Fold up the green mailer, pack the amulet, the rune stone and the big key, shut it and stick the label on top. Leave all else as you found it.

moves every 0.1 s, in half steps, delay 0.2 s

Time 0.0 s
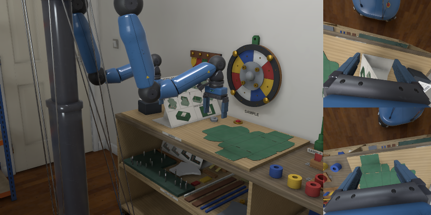C516 R561618616500600500435500576094e488585595 L491628707500600500435500576094e418585679

hold
R494508526503498497500 L482510503498498499500
R485524564508496491500 L455528509497492497500
R477532588513496488500 L439538513497490497500
R475534594514496486500 L435540515497490495500
R476534596514494486500 L434540512497490495500
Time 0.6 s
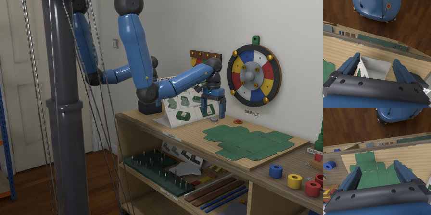C516 R558623627505600505433500574094e483586596 L483633709501600498431502573094e410586677

R478534594513494488500 L437538512497490497500
R479534592513496488500 L455528509498492499500
R479536592514496486500 L482512503
R478536594514494486500 L497502500
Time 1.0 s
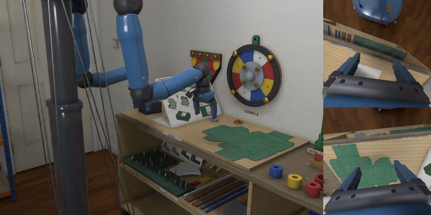C516 R553630648515598515430500572094e479586596 L470641711505600496427506568094e400587672

R478536594513494488500
R479534595513494488500
R479534595514494486500
R483524569512496489500
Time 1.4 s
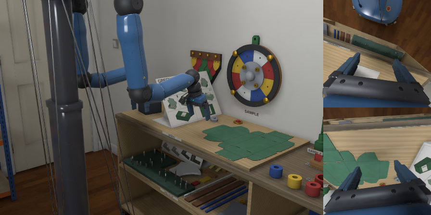C516 R549638669524594525427500569094e478586598 L470642711505600496426506567094e399587672

R491510532
hold
hold
hold
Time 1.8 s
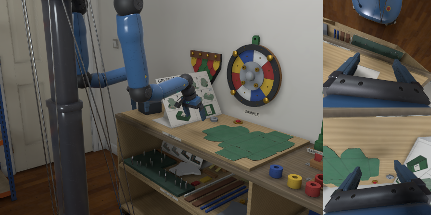C516 R546642678528591530426500567094e478586600 L470642711505600496426506567094e399587672

hold
B500499500
B502493498
B506483494
B510472489
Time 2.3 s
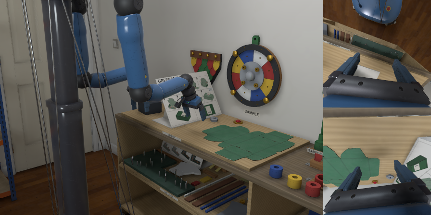C516 R546642678528591530426500567094e479586599 L470642711505600496426506567094e400587671

B514461485
B517452482
B519446480
B520442478
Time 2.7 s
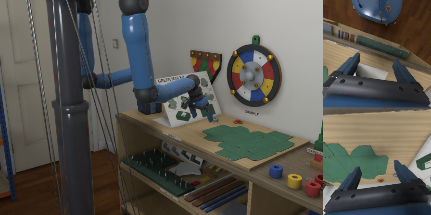C516 R561641666529591529429501570094e492586588 L486642702505600496429506570094e417587664

B520440478
B520440478
B519443478
B518447479
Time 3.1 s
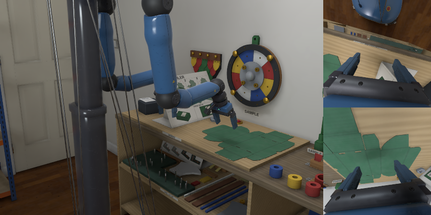C516 R588642642530591527434500575094e514586569 L516642683504600496434506575094e444587649

B516453482
B514461486
B510471489
L493500505498500499500 B506481493
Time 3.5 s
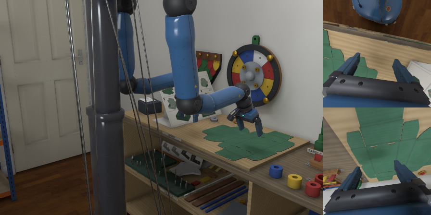C516 R610642618532591525438500579094e531586552 L540642664503600496438505579094e465587636

L493500505 B503492497
hold
hold
hold
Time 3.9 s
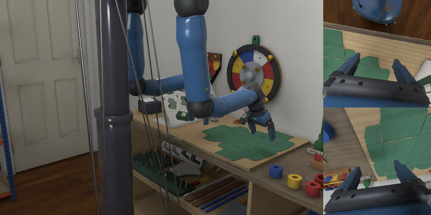C516 R616642611532591525440500580094e534586548 L547642658503600495440506580094e470587633

hold
hold
hold
hold
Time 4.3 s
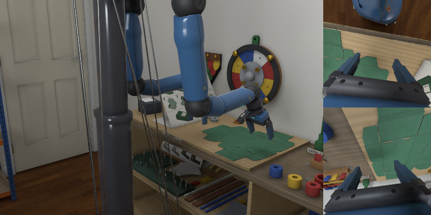C516 R615642613533591524440500580094e534586548 L546642659504600495440506580094e470587633

hold
hold
R485522527 L524508531
R475542547 L549516560
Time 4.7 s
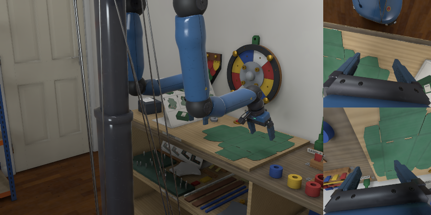C516 R616642612532591525440500580094e534586548 L547642658504600495440506580094e470587633

R485532537 L558518571
R495512515 L558520571
L557518569
L554516569
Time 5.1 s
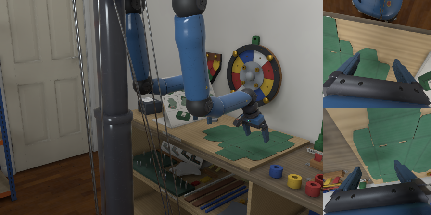C516 R612648619532591524440500580094e535586550 L557645671504600495440506580094e485585640

L554516569
L555516568
L557516569
L552516565
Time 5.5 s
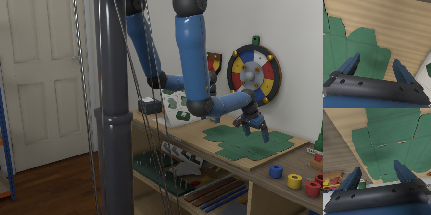C516 R612648619532591525440500580094e535586550 L569649686504600495440506580094e501579651

L532510540
hold
hold
L497498497
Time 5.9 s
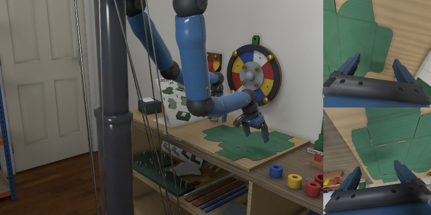C516 R613648619532591524440500580094e535586550 L578652698503600495440506580094e511573659

hold
L500500500
hold
hold
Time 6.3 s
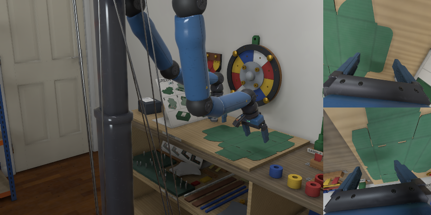C516 R612648619532591525440500580094e535586550 L578652697504600495440506580094e510573659

L500500500
L501500498
hold
hold
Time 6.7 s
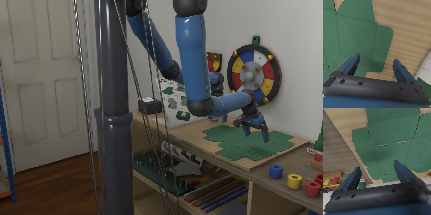C516 R612648619532591525440500580094e535586550 L578652697504600495440506580094e511573659

hold
R500504500 L500504500
R500518500e500518500 L500518500e500518500
R500532500e500536500 L500532500e500536500
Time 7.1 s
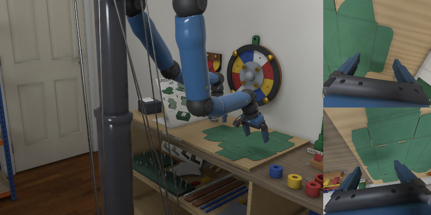C516 R612648619532591525440500580094e535586550 L578653697504600495440506580094e511573659

R498536499e500542500 L498536499e498542499
R500528500e500532500 L500528500e500532500
R500516500e500518500 L500516500e500518500
hold
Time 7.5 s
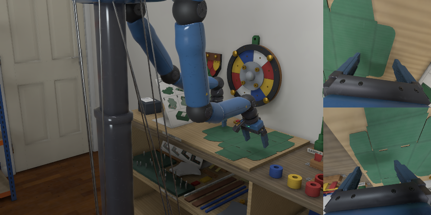C516 R612655619532591524440500580094e535593550 L578660697504600495440506580094e511580659

hold
R500532497 L497498497
R501562496 L497498497500498500500
R501556498
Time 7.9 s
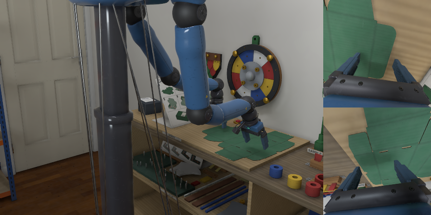C516 R612659619532591525440500580094e535594550 L578660697504600495440506580094e510581659

R502536501
R500526500
hold
hold
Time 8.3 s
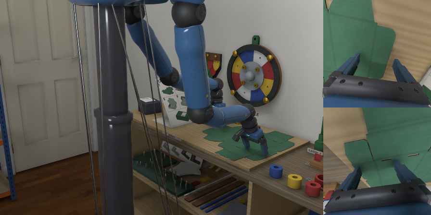C516 R613664619533591525440500580094e537593551 L577660696504600495439506579094e510581658

hold
hold
hold
R500526500
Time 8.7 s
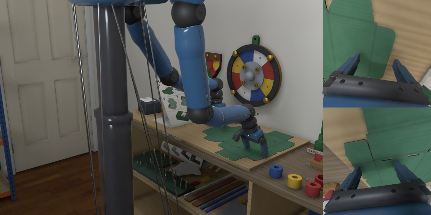C516 R613664619533591525440500580094e537593551 L577660697504600495439506579094e510581658

hold
L506504502
L507506504
hold
hold
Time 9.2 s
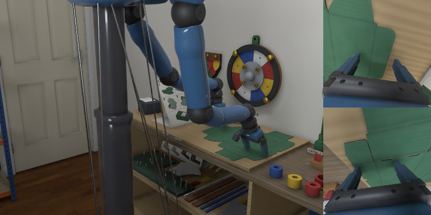C516 R613664619533591525440500580094e537593551 L577660697504600495439506579094e511581659

hold
L507518501
L511530499
L511530499
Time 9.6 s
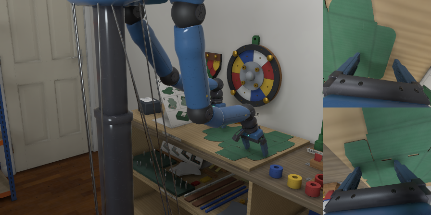C516 R613664619533591525440500580094e537593551 L578662697504600495439506579094e511580659

L508522499
L507512498
L508504497
L510504495
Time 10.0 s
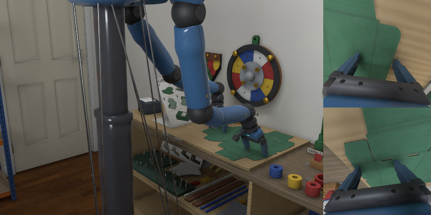C516 R613664619533591525440500580094e537593551 L579666696504600496439506579094e514579660

L510502495
L508492497
L508478497
L509458492500500500500
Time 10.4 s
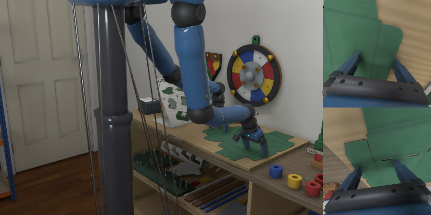C516 R613664619533591525440500580094e537593551 L580665695504600496439506579094e514579659

L513440488
L520424480499500502500
R500526500499498502500 L525414471499500502500
L534412460499500502500
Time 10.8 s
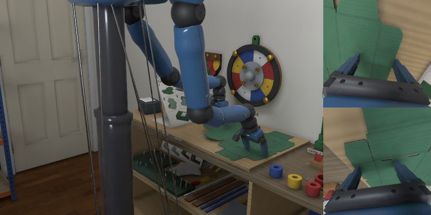C516 R613664619533591525440500580094e537593551 L581651694503600497439504579094e512581656

L540416453499500502500
L545422447
L549426442
L553432440500500500500
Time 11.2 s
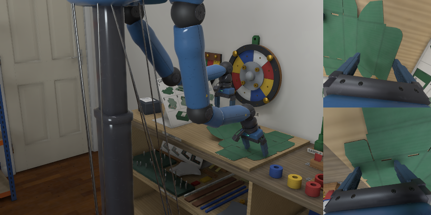C516 R613664619533591525440500580094e537593551 L588632684502600498439503579094e515580653

L556442437502500501500
L558454431500500503500
L562462427500500503500
L565472424
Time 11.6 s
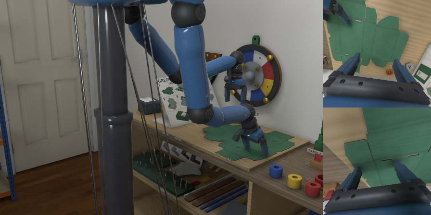C516 R613664619533591525440500580094e537593551 L599618670501600499439502579094e524575648

L561488428502500501460
L537530460502500501460
L511572496500500500460
L496590517497500500460
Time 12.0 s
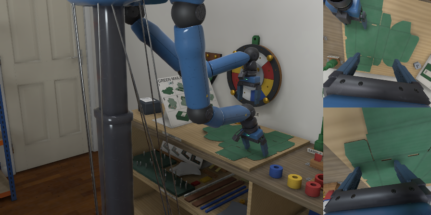C516 R613664619533591525440500580094e537593551 L610617655500600501439499579087e532569643

L488586524498500499460
L484570528500500500460
L483554530
L483538530
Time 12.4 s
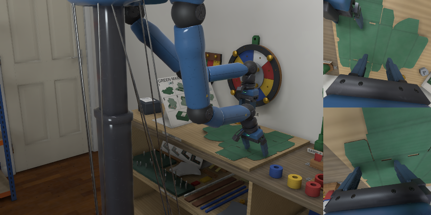C516 R613664619533591525440500580094e537593551 L607634660500600500439500579039e529572644

L481528531
L484518531
L485514527
L493506518
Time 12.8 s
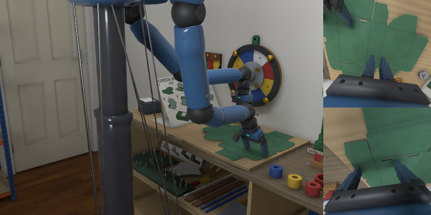C516 R613664619533591525440500580094e537593551 L602640666500600500439500579018e525575647

hold
hold
L506504502500500500482
L506504502
hold
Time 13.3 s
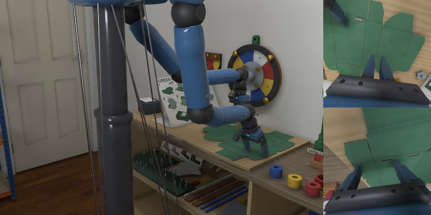C516 R613664619533591525440500580094e537593551 L600640668501600500439500579018e524575647

hold
hold
hold
hold
hold
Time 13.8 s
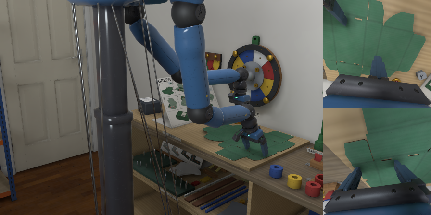C516 R613664619533591525440500580094e537593551 L600640668501600500439500579000e524575647

L493512518497500500540
L479520534497500500540
L473522540497500497540
L476520540497500497540
L475522539496500499540
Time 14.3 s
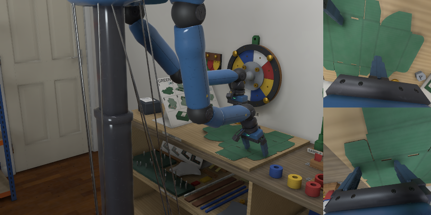C516 R613664619533591525440500580094e537593551 L597643672501600499439502579009e520578649

L478522539497500497540
L476524540497500497540
L476522540497500497535
L475522539
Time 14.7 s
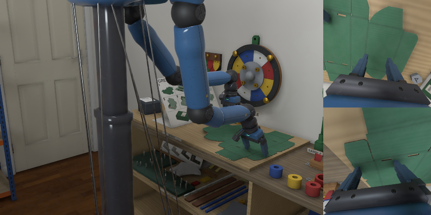C516 R613664619533591525440500580094e537593551 L591647681504600496439505579066e516580653

L475522539496500499500
L476522537496500499500
L478522539497500497500
L475522539497500497500
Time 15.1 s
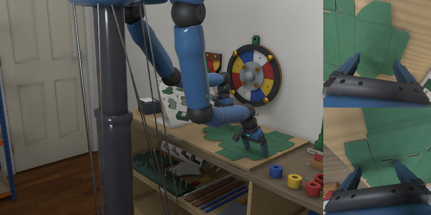C516 R613664619533591525440500580094e537593551 L584651689505600493439509579094e512581656

L477524536
L490534521
L503544505
L507540498
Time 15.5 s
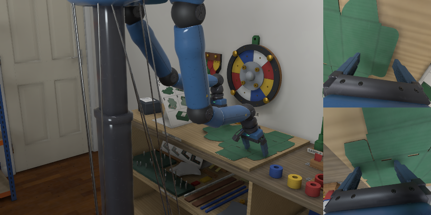C516 R613664619533591525440500580094e537593551 L578656696507599491439511579094e510581659

L507530498500500500500
L508518497
L510508495
L510502495
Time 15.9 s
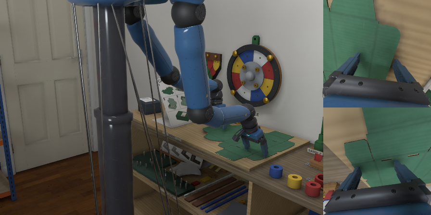C516 R613664619533591525440500580094e537593551 L579663696507599491439511579094e512580660

L510500495
L508490497
L510476495500500503500
L512458489502500504500
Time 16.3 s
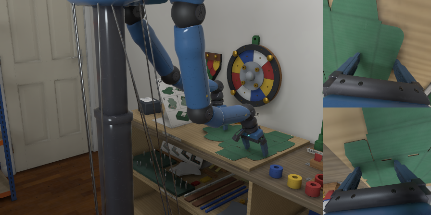C516 R613664619533591525440500580094e537593551 L580663695507599492439511579094e512580659

L518442482
L530434468502500501500
L539432454503500503500
L546436442
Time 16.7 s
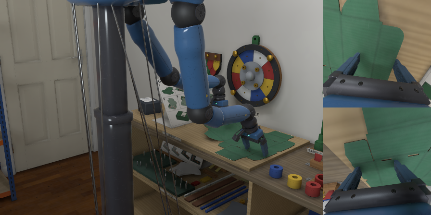C516 R613664619533591525440500580094e537593551 L581651693505600494439508579094e511581656

L551444433499502502500
L558454429499500502500
L560460430499500502500
L560466430499500502500
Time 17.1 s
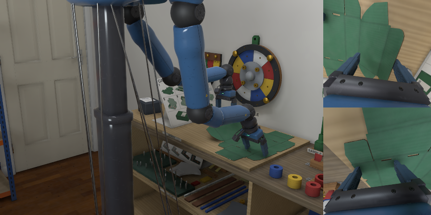C516 R613664619533591525440500580094e537593551 L590636682502600498440503580094e517579651

L561476428502500501500
L564488425502500501500
L561500428499500502460
L539522457499500502460
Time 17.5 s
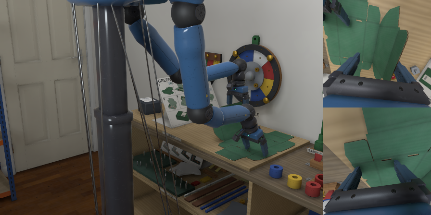C516 R613664619533591525440500580094e537593551 L602628666501600500439500579094e526574646

L515534489498500499460
L495544512
L485546527
L481538531500500500460
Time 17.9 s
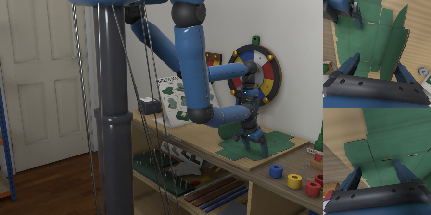C516 R613664619533591525440500580094e537593551 L607633659500600500439500579092e529572644

L481538531500500500460
L487524531498500499463
L488514527
L494506516
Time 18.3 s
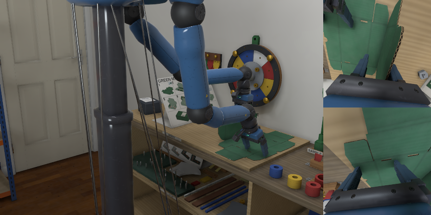C516 R613664619533591525440500580094e537593551 L602640665500600500439500579034e525575646

L500504506
hold
L504504501500500503481
hold
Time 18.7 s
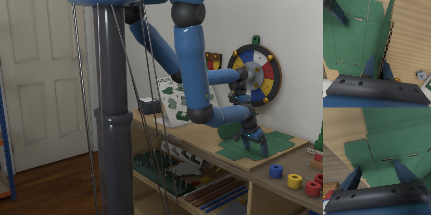C516 R613664619533591525440500580094e537593551 L600640668501600500439501579019e524576647

hold
hold
hold
hold
L510476498
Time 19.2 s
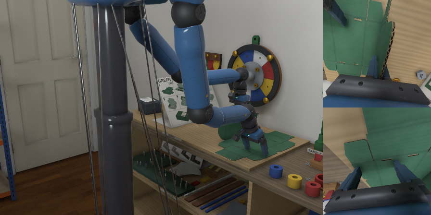C516 R613664619533591525440500580094e537593551 L600640668500600500439500580006e524575647

L516450490498500499500
L527444478
L535452465500500500500
L543460455
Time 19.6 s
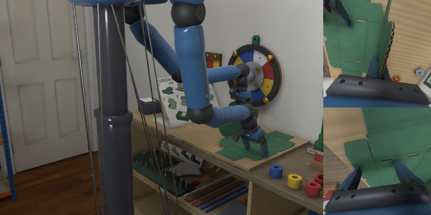C516 R613664619533591525440500580094e537593551 L602632665500600500440500580006e525575646

L546474452
L547490448
L548506446
L544522451
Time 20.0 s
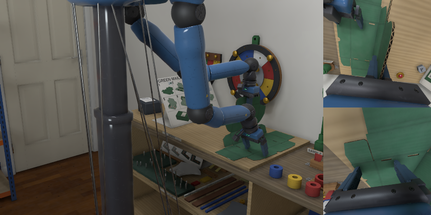C516 R613664619533591525440500580094e537593551 L610626655498600502440497580007e533569642

L539538460
L530548471
L521548481
L512536495
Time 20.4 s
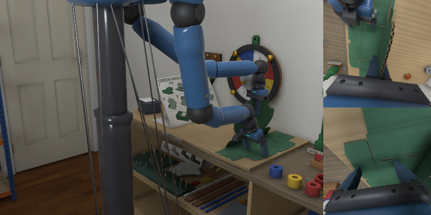C516 R613664619534591525440500580094e537593552 L618629645499600501440499580006e540561638

L503522505
L493506520
L483490535
L473482548
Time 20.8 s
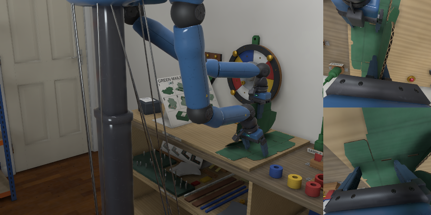C516 R613664619534591525440500580094e537593551 L618630645500600500440500580006e540562638

L469482552498498499500
L466496555488498492500
R498522499 L464506558477500483500
R498502499 L462512560471500478500
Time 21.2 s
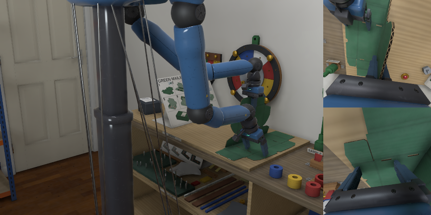C516 R613664619533591525440500580094e537593551 L610625654503600496440505580006e531570643

R498474499 L466514555473498479500
R500434500 L479510534483498486500
R500410500503500503460 L492498509
R498420499518498516460 L503466490
